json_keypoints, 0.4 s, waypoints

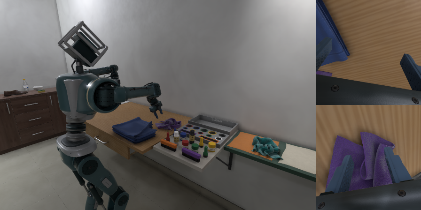R 634 -40 907, 42 0 -91, 91 -2 42, 50. L 409 262 1099, 0 0 -100, 53 85 0, 110. Base. Camera -353 -970 1403, 69 66 -29, 69 -72 -1
{"right": {"points": [583.1, -39.3, 1015.2, 602.4, -39.2, 891.8, 665.5, -40.4, 921.3]}, "left": {"points": [409.1, 261.6, 1218.7, 443.0, 317.0, 1098.7, 374.7, 206.5, 1098.7]}, "base": [0.0, 0.0, 0.000]}

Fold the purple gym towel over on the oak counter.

{"right": {"points": [585.0, -37.6, 1012.3, 606.8, -37.4, 889.7, 667.0, -38.5, 918.5]}, "left": {"points": [409.2, 261.5, 1218.8, 443.2, 316.9, 1098.8, 374.8, 206.4, 1098.8]}, "base": [-0.1, 0.0, 0.000]}
